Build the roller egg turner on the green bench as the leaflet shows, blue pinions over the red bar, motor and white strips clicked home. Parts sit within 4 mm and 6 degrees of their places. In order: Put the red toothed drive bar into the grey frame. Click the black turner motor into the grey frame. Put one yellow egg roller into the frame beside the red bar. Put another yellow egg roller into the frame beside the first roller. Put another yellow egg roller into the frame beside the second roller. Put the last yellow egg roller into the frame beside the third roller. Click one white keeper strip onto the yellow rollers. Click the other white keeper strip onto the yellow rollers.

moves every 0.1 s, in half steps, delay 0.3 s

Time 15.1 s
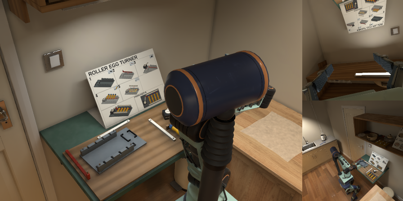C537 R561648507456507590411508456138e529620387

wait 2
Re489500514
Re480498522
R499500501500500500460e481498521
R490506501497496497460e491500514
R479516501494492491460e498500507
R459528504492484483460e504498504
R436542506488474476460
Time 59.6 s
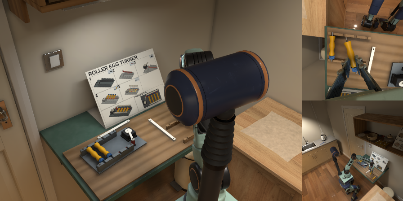C537 R542735536501600500458501409019e541625458

R427500462499426501500
R428500461500428500500
R427500459500428500500
R427500459499428501500
R428498461499428501500
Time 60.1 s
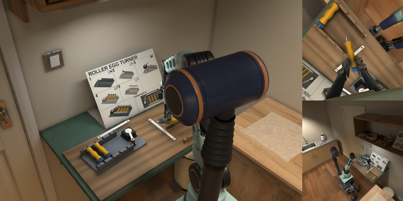C537 R522735525501600500526500403019e539622451

R428500461499428501500
R428500461500428500500e496500496
R428500461500428500500
R428500461499430501500
R426500461499428501500
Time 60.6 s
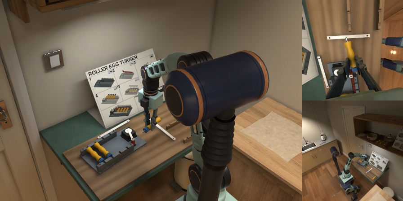C537 R502735514501600500582499443019e537620447

R427500462499428501500
R428500461500428503500
R428500461501428501500
R428500461500430500500
R431502461500434500500
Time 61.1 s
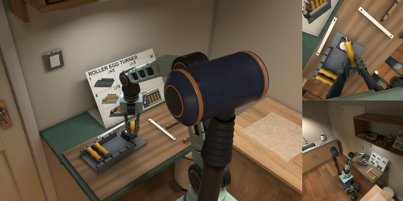C537 R482735504500600499600500508019e533621447

R444510468499444501500
R459520478500458503500
R475530488500476503500
R490534493500490500500
R499522499
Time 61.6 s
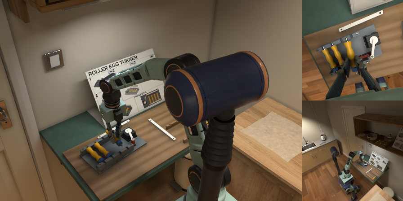C537 R464737494500600500577500563019e527624450

R501508501
hold
R500500500
hold
R500506500
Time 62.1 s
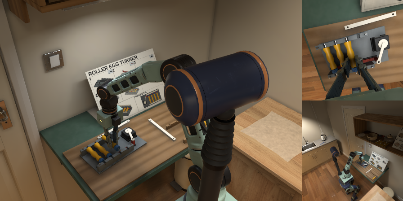C537 R462742493500600500572500569019e525626452

R500512500
R500514500
R500514500
R500514500
R499514499
R500512500500500500500
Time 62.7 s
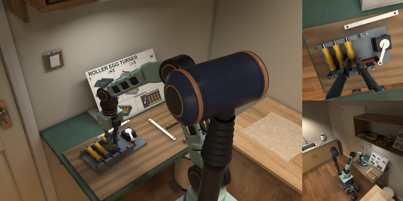C537 R462745493500600500572500569019e524627453

R500508500
hold
hold
R500502500500500500510
R500500500
hold
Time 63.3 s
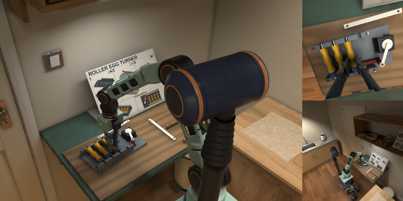C537 R462748493500600500572500569019e523628454

R500496500
R500480500
R501460501
R511444506500510500500
R527440513500524500507
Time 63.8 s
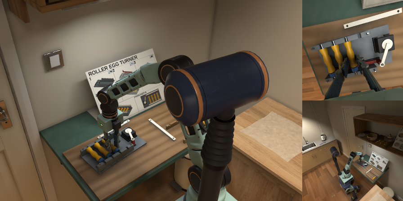C537 R462747493500600500572500569029e523628454

R549458527500542500500
R565484538499558499500
R577498545499570499500
R583500548500574500500
R586500548500576500500
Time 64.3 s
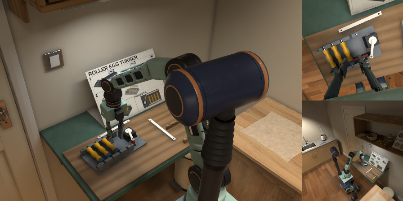C537 R468735496499600500583500556036e529623448

R584500549499576499500e524496505
R583500548500576497500
R584500549500576497500
R583500548500576500500
R584500549500576500500
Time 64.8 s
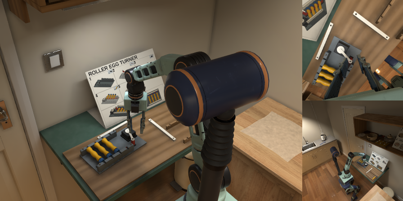C537 R490734509500600499599500489036e535621447

R584500549501576499500
R583500548500574497500
R584500546501576499500
R584500549501576499500
R584500549501576499500
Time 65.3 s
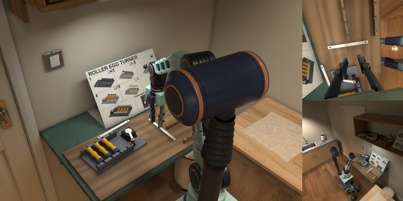C537 R513734522500600499566500425036e539621450

R583502548500574500500
R584502546500574500500
R584500549501576499500
R584500549501576499500
R581502546501574499500e516524540
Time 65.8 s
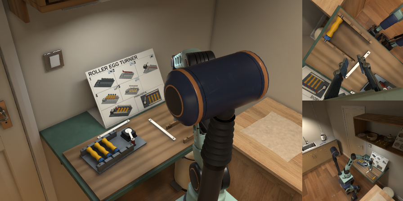C537 R537734535500600499499499400036e542624457

R574512542501566499500
R562524535501556499500
R536534523501534499500
R518536510501516499500
R506524503501506499500
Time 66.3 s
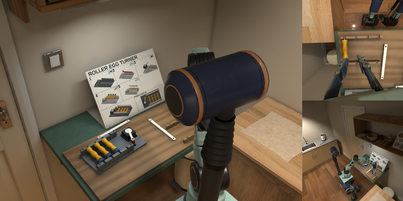C537 R559735547500600499435500424036e545631468

hold
hold
hold
R500516500
R500534503500498500500
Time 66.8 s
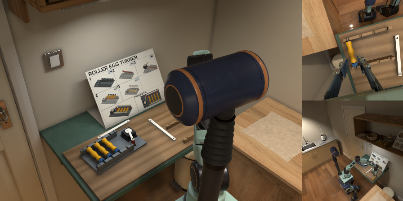C537 R565742550501600499423500437036e545635473

R499542501
R500536500500500500475
R500522500500500500500
R500510500
hold
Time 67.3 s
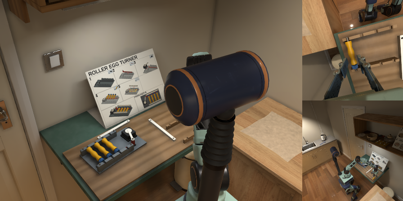C537 R565748551501600499423500436036e545637475

hold
hold
R500482500
R500462500500498500500
R493438496500492500500
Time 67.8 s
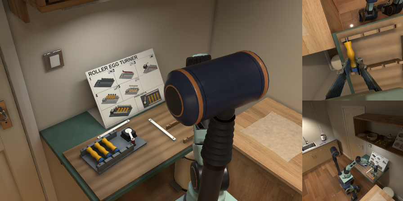C537 R565751551501600499423500436019e545638476

R482428490500482500500
R465444481500466500500
R448472472499452501500
R435492465497438500500
R428498461499430499500
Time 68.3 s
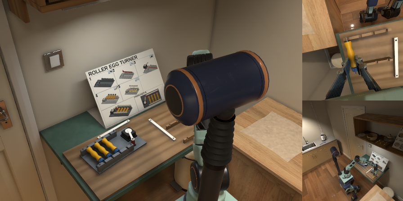C537 R563739550501600500428501431019e545633471

R426498461500428500500
R424500459499428501500
R427500459499428501500
R427500459499428501500
R427500459499428501500
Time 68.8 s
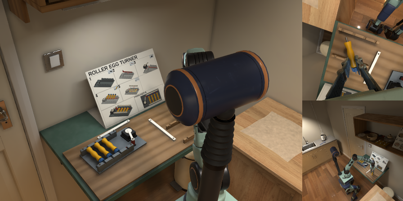C537 R545735541501600500478500402019e542627461

R424500459499428501500
R426498461500428500500
R426500461500428500500e497494486
R427500459499430501500
R428500461499430501500
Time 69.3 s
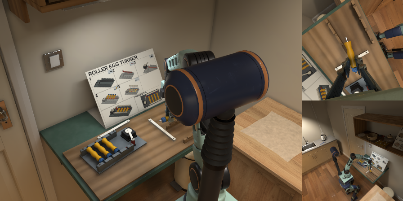C537 R525735530500600500546500411019e540623454

R424500459499428501500
R424500459500426500500
R427500459500428500500
R427500459499428501500
R426500461499428501500
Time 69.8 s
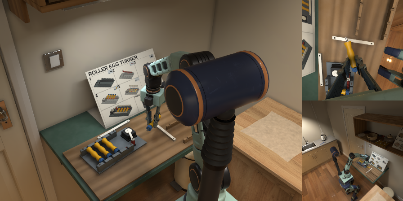C537 R504735519500600500592500461019e538622450

R426500461500428500500
R428500461501430501500
R430500462500432503500
R442508470500444500500
R456522475500458500500
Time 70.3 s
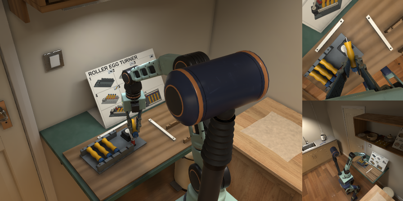C537 R484735508501600500596499529019e534622450

R475532486500476503500
R489534494500490503500
R497522500
R500508500500500500500
hold
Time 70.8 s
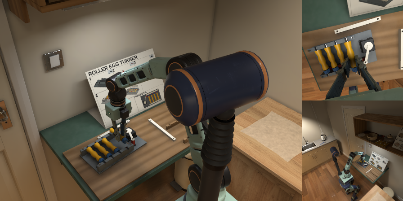C537 R470740501500600500573500569019e529625453

hold
R500504500
R500510497501500499500
R500516497
R500516500
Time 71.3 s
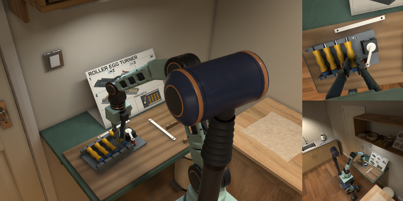C537 R469743500499600500572500570019e528626454

R500514503
R500512500
R500510500
R500508500e503504511
Re504504510
